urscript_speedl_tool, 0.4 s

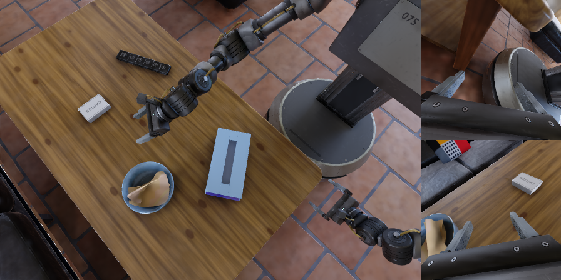R -225 733 301, -75 64 -16, -21 0 98, 82. L 475 964 113, -42 60 68, 62 -35 70, 110. Camera 1308, 2 94 33, 100 -2 0

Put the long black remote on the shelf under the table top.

speedl(in_tool([-0.030, 0.246, -0.012, -0.40, 0.04, 0.34]), a=5) # right
rq_move(64) # right
speedl(in_tool([0.000, 0.000, 0.000, 0.00, 0.00, 0.00]), a=5) # left
rq_move(0) # left
